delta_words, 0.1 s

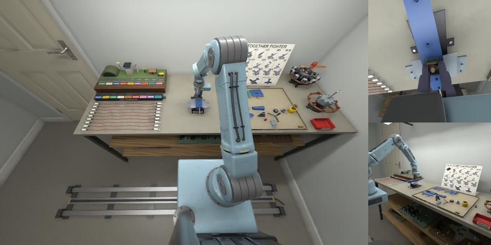R 92 618 610, 0 100 -1, 100 0 0, 17. Base. Camera 722, 0 85 53, 100 0 0

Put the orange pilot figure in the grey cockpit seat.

R up 7 tipaway 0 open 9 B500500500
